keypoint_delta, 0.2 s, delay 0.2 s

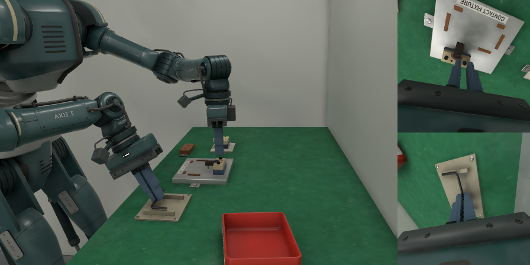R -103 311 753, 46 88 -11, -86 47 17, 3. L 42 271 939, 1 100 -1, 9 1 100, 12. Base. Camera 336, -1 23 97, 100 4 0

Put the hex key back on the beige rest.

R500503500513492497487507502 L501512502
